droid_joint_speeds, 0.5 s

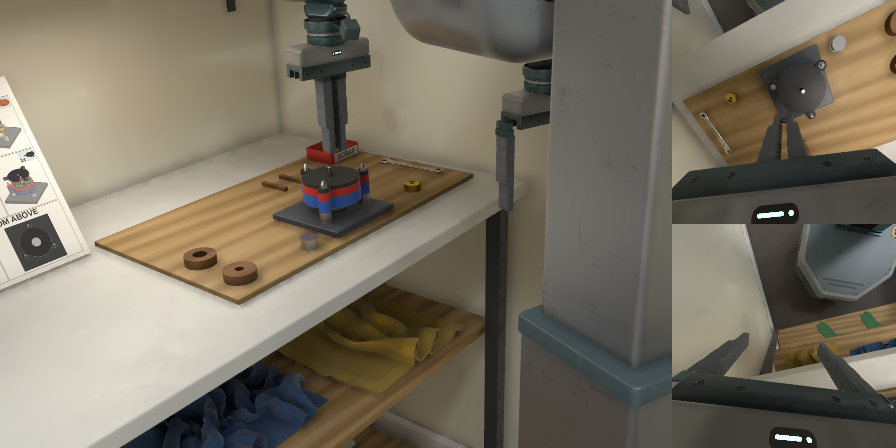R joints 5 38 -22 121 39 -106 36, 415 -317 31, 0 0 -100, 0 100 0, 128. L joints 75 4 -97 73 77 -78 78, 626 -61 110, 0 0 -100, -12 99 0, 9. Torso joints 807. Base. Camera -481 466 486, 83 -39 -39, -45 -89 -7

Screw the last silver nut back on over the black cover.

[0.00, 0.00, 0.00, 0.00, 0.00, 0.00, 0.00, 0.00, -0.09, 0.18, 0.14, 0.16, -0.12, -0.10, 1.96, 0.95, 0.000, 0.000, 0.000, 0.000]
